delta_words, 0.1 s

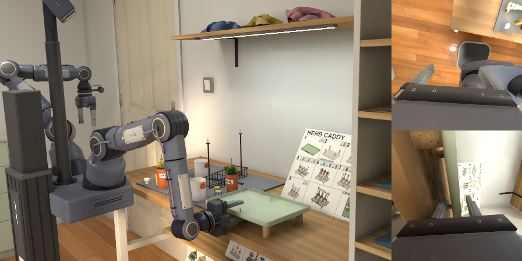R 127 509 1364, 80 0 60, 0 -100 0, 46. L -514 276 1965, 0 100 0, 66 0 -75, 110. Base. Camera 564, -1 17 99, 100 4 0

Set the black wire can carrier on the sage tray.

R left 17 near 13 tipaway 0 L right 0 B500500500
